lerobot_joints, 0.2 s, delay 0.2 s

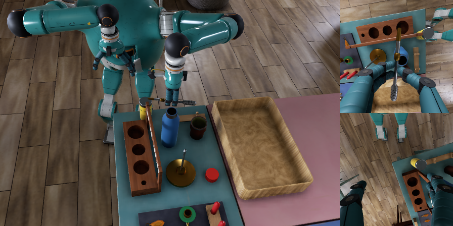R joints 140 40 -68 103 117 -98 8, 371 38 281, 0 0 -100, 0 100 0, 126, tips 0 -75 146, 12 74 147, -12 74 147. L joints 147 80 -94 93 -64 101 -133, 512 272 301, 1 -1 -100, -100 -7 -1, 3, tips 0 10 145, 12 -10 146, -12 -11 146. Torso joints 352. Base. Camera 1193 285 1069, -63 -1 -78, -9 99 6
{"right_j1.pos": 140.4, "right_j2.pos": 40.2, "right_j3.pos": -67.6, "right_j4.pos": 102.9, "right_j5.pos": 117.0, "right_j6.pos": -98.5, "right_j7.pos": 8.1, "right_grip.pos": 100, "right_thumb_x.pos": 0.0, "right_thumb_y.pos": -74.9, "right_thumb_z.pos": 145.6, "right_index_x.pos": 11.5, "right_index_y.pos": 73.6, "right_index_z.pos": 146.7, "right_middle_x.pos": -11.5, "right_middle_y.pos": 73.6, "right_middle_z.pos": 146.7, "left_j1.pos": 147.1, "left_j2.pos": 80.4, "left_j3.pos": -93.7, "left_j4.pos": 92.9, "left_j5.pos": -63.8, "left_j6.pos": 100.5, "left_j7.pos": -132.6, "left_grip.pos": 3, "left_thumb_x.pos": 0.0, "left_thumb_y.pos": 9.8, "left_thumb_z.pos": 145.5, "left_index_x.pos": 11.5, "left_index_y.pos": -10.4, "left_index_z.pos": 146.4, "left_middle_x.pos": -11.5, "left_middle_y.pos": -11.0, "left_middle_z.pos": 146.3, "t1.pos": 352.2, "forward.pos": 0.0, "left.pos": 0.0, "turn_left.pos": 0.0}

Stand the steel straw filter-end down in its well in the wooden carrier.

{"right_j1.pos": 140.5, "right_j2.pos": 40.3, "right_j3.pos": -67.6, "right_j4.pos": 103.2, "right_j5.pos": 117.1, "right_j6.pos": -98.4, "right_j7.pos": 8.2, "right_grip.pos": 100, "right_thumb_x.pos": 0.0, "right_thumb_y.pos": -74.9, "right_thumb_z.pos": 145.6, "right_index_x.pos": 11.5, "right_index_y.pos": 73.6, "right_index_z.pos": 146.8, "right_middle_x.pos": -11.5, "right_middle_y.pos": 73.6, "right_middle_z.pos": 146.8, "left_j1.pos": 147.2, "left_j2.pos": 80.4, "left_j3.pos": -93.7, "left_j4.pos": 93.1, "left_j5.pos": -63.8, "left_j6.pos": 100.6, "left_j7.pos": -132.4, "left_grip.pos": 0, "left_thumb_x.pos": 0.0, "left_thumb_y.pos": 0.7, "left_thumb_z.pos": 141.4, "left_index_x.pos": 11.5, "left_index_y.pos": -3.4, "left_index_z.pos": 143.3, "left_middle_x.pos": -11.5, "left_middle_y.pos": -4.5, "left_middle_z.pos": 143.8, "t1.pos": 352.3, "forward.pos": 23.5, "left.pos": 38.7, "turn_left.pos": -2.5}
